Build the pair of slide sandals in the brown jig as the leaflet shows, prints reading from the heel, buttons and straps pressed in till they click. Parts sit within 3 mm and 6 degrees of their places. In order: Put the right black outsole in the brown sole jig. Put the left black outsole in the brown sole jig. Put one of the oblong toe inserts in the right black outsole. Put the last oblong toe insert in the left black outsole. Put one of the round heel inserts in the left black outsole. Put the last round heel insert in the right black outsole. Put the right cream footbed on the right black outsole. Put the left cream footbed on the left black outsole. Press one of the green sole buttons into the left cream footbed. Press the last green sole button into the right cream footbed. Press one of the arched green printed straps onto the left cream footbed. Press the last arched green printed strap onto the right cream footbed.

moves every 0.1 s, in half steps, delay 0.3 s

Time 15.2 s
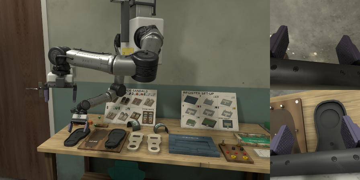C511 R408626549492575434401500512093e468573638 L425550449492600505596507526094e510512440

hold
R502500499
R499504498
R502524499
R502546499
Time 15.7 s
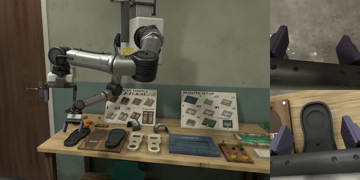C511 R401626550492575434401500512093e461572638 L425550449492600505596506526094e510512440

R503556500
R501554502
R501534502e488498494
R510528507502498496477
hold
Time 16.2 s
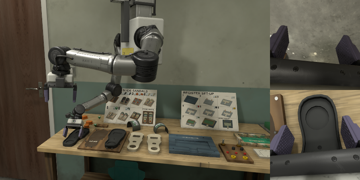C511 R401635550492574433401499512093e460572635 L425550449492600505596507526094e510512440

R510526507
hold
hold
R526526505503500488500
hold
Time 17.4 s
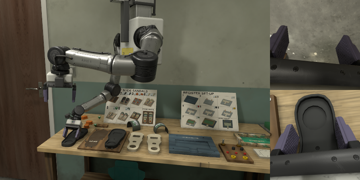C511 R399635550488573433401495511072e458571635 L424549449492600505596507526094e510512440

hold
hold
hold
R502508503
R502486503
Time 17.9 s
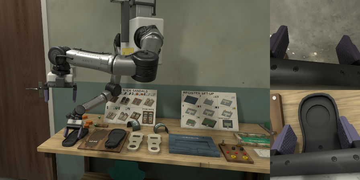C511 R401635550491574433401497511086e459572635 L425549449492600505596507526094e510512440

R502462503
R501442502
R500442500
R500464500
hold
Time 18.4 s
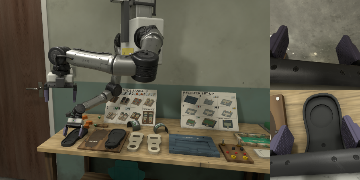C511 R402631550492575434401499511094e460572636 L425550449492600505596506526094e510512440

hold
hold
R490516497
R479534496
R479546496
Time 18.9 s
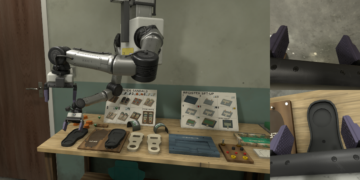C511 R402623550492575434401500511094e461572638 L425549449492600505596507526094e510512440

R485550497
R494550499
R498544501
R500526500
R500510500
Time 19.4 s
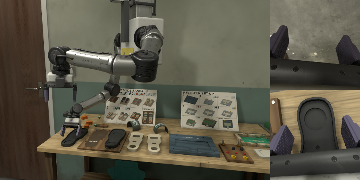C511 R398634549493574434401500511094e457571634 L425550449492600505596507526094e510512440

hold
R500500500500500500475
hold
hold
hold
hold
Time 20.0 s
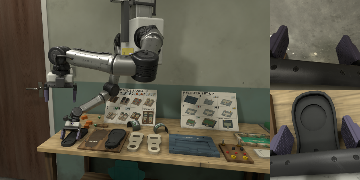C511 R398639550493575434401500511094e455571632 L425550449492600505596507526094e510512440

hold
hold
hold
R500478500e501500514
R507456500e508504524
R533450497
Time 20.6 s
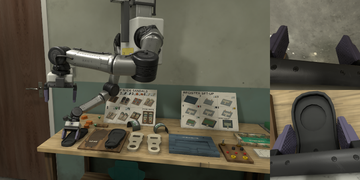C511 R398638550493575434401500511078e455571632 L425550449492600505596507526094e510512440

R565458493
R590476489
R599490487
R600496486
R597498486
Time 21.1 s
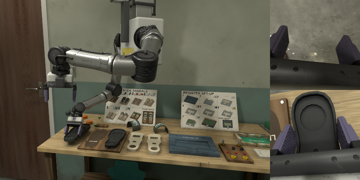C511 R405629549492575434401500511078e462572637 L425549449492600505596507526094e510512440

R584498488e560498506
R567498492
R535498496
R512500499
hold
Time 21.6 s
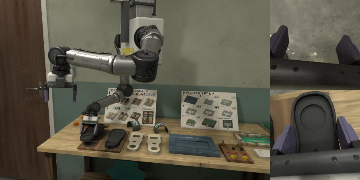C511 R430628545492574434401500511078e482573639 L425549449492600505596506526094e510512440

R498500501
R500502500
R500518500
R500536500
R500538500
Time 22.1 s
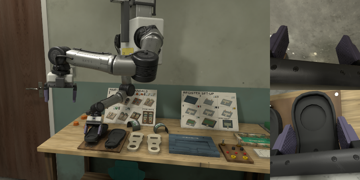C511 R435627545493574434401500511078e486573639 L425550449492600505596507526094e510512440

R500530500
R501516502
R498508501
R500500500500498500500
hold
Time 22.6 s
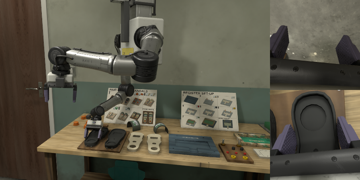C511 R435635545493574433401500511078e484573638 L425550449492600505596506526094e510512440

hold
R500502500500500500512
hold
hold
hold
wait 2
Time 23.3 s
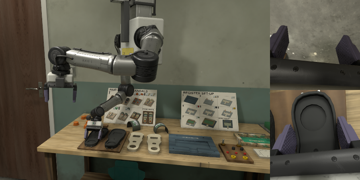C511 R435635545493575434401500511078e484573637 L425550449492600505596507526094e510512440

hold
hold
R500472500
R500446500
R500436500e513498513
R500440500
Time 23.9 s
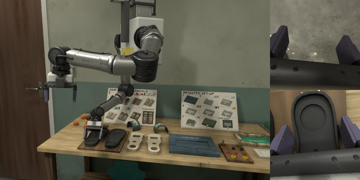C511 R435635545493575434401500511090e484573637 L425550449492600505596507526094e510512440

R498464501
R500488500
hold
hold
B498501503
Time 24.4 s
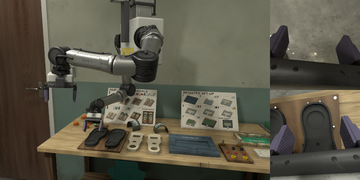C511 R435622545493575434401500511090e487573640 L425550449492600505596507526094e510512440

B495503512
B489507526
B483511540
B478515551
B474518561
B471522568
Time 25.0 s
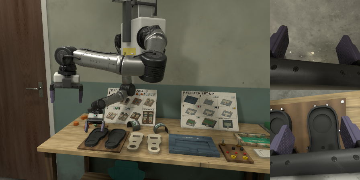C511 R440622541496575434400500505090e487573638 L435549445492600504595507531094e517512439

B470526574
B471528577
B473529576
B476529572
B479527566
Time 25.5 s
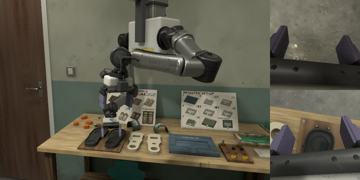C511 R472622521513575435402500481090e493573629 L491549427491600502585507553094e568512442

B483525559
B488522549
B491517538
B494511525
hold
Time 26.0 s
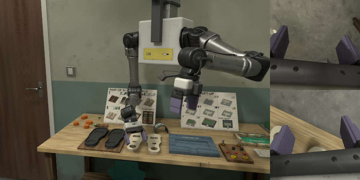C511 R507622506528575440410500457090e501573615 L548550419491600500569507572094e622512454

hold
hold
hold
hold
hold
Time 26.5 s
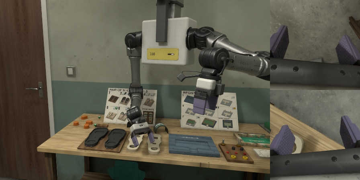C511 R515622503532575442412500452090e504573610 L562549419490600499565507576094e637512459

hold
R483502523500490513500 L495504494500484510500
R462502549501478524497 L490510487500468520500
R445504573500468533500 L487514483502456532500
R435504583501462537500e415484563 L484516479504448538500
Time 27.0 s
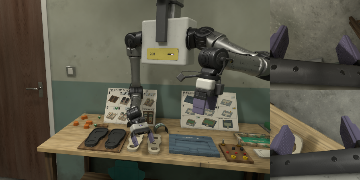C511 R515622503532575442413499451090e504573610 L562550418490599499564507577094e637512459

R433506590503458540500e406476565 L484514477508444540500
R432506588503456540500e408470561 L484514477512446541500
R432504588505454539500e410464557 L484514477516448543500
R433504590508454537497e410456554 L484514477517450542500
R432504588508454534500 L487512480518458537500
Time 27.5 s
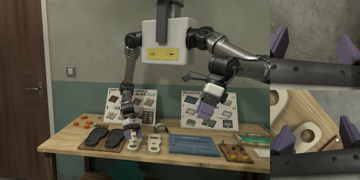C511 R499623524522585452438474426087e486569625 L558553413462592493520516597094e642516463

R432504588508452534500 L491510485515468529500
R432504588510452533500 L495506491509482515500
R432504588510452530500
R432504588514450527500e422432530
R433504590515450526496e426430525
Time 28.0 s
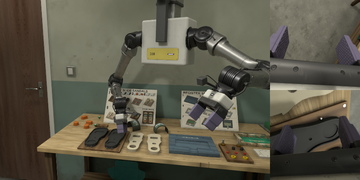C511 R481624548510593465486467407084e463557639 L555556408438577486479501598094e644522468

R433504590515450526500e433430521
R433504590517450525495
R432502588520448523500
R432502588520448520500
R432502588520450520500
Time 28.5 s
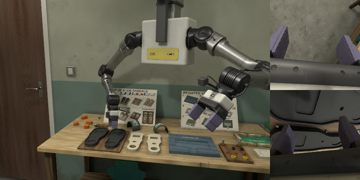C511 R463625572499598479537481409084e443539647 L555556408438577486478500598094e644523469

R431502591522450519500
R433502590524448514500
R433502590525448513494
R432502588525450513500
R433502590527450512500 L500500500
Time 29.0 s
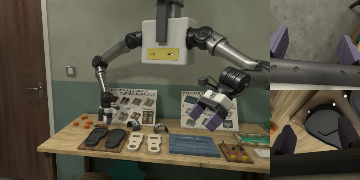C511 R445625596487599495577507436079e432522651 L555556408438577486478500598094e644523469

R433500590529450508500
R432500588530450507497
R432500588530450507500
R434500588532450506500
R433500590534452502500
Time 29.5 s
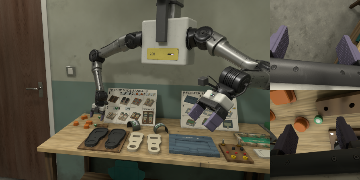C511 R426626620476596511595526483072e426510651 L555556408438577486478500598094e644523469

R433500590536452500500
R431500591536452500500
R433500590536454498496
R433498590538456496500
R436498584538458494500
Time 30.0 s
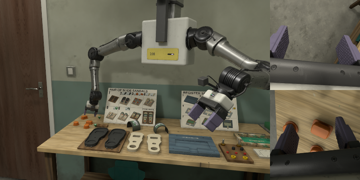C511 R408626644465590526590525535072e424505652 L555556408438577486478500598094e644523469

R445500573534464494500
R457500559526472495500
R474500532516484498500
hold
hold
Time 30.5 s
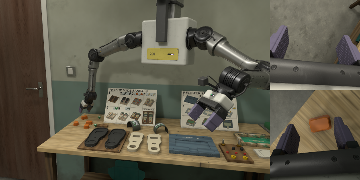C511 R391626666457581539570504571068e425507651 L555556408438577486478500598094e644523469

R502500499500500500500
R500502500
R503520498
R507538492
R508548494
R503546498
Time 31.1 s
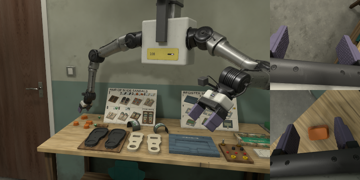C511 R389626669455580540567500574068e425509651 L555556408438577486478500598094e644523469

R500528500
hold
hold
R500500500500498500470
hold
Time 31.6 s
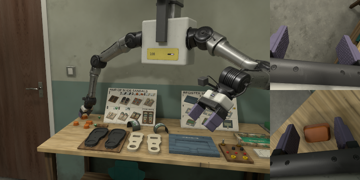C511 R390636668455580540567500574068e429520649 L555556408438577486478500598094e644523469

hold
hold
hold
hold
hold
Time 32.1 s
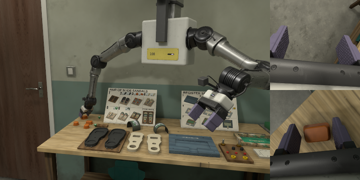C511 R390636668455580540566500575058e429520649 L555556408438577486478500598094e644523469

hold
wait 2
R500476500
R504452495500496500500
R520448470500480500500
R545462440500464500500
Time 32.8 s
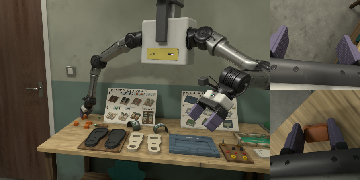C511 R390636668455580540566500575047e429520649 L555556408438577486478500598094e644523469

R565480420500452500500
R568492415500446500500
R570498411500444500500
R570500408499444498500e502512496
R570500411497444500500e502516493
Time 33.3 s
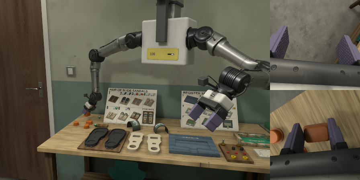C511 R400626655446580526543500590047e425508652 L555556408438577486478500598094e644523469

R569498409498444501500
R570500411500446500500
R573500411500446500500
R573498411500444500500
R573498411500444500500
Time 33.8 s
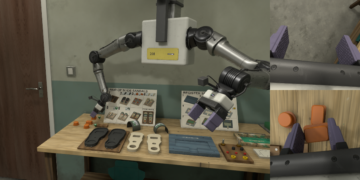C511 R419625630440580496493500600047e426511651 L555556408438577486478500598094e644523469

R571498412499446498500
R573498411499446498500
R574496413500444500500
R577498413500444500500
R575498414499446498500
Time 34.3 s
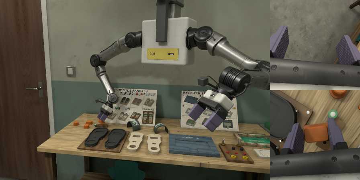C511 R439625607450580467445500583047e428517650 L555556408438577486478500598094e644523469

R575498414499446498500
R575498414500446500500
R574496415500446500500e497532460
R566496429499454498500e494526459
R550498444499462498500
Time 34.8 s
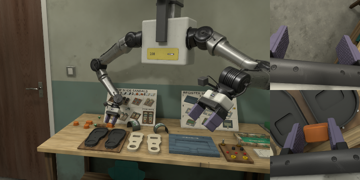C511 R459624583472580447411500546047e430526645 L555556408438577486478500598094e644523469

R528500471500478500500
R510500490
hold
hold
hold
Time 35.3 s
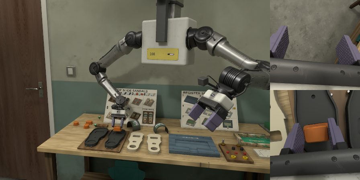C511 R472623569491580440401500514047e429532636 L555556408438577486478500598094e644523469

hold
R500520500
R499538498
R500540500
R500530500
R498516501
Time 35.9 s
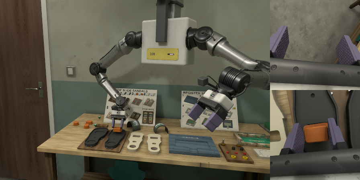C511 R472626569491580440401500515047e430533635 L555556408438577486478500598094e644523469

hold
hold
R500500500500500500512
hold
hold
hold
